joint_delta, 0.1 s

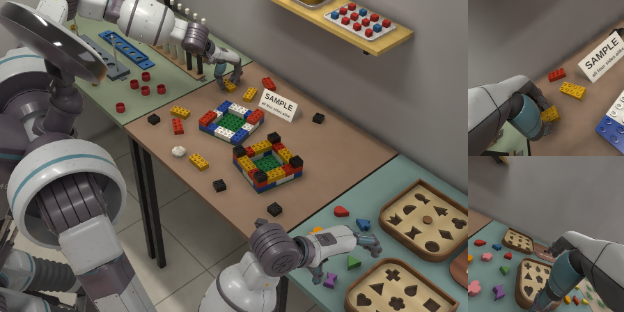R joints 38 30 34 133 38 -90 4, 598 -497 187, 37 -4 -93, 92 -11 37, 119, tips 21 -14 152, 30 130 154, 6 130 155. L joints 132 67 -120 100 57 -44 60, 787 454 24, 1 0 -100, -99 -16 -1, 26, tips 21 -35 153, 30 -81 154, 6 -82 154. Torso joints 378. Base. Camera 4 -1107 1281, 34 65 -68, 89 -46 -1

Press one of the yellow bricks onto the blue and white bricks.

Rt500500500i500500500m500500500 L504501503504504493497485t503473491i499518494m500509497
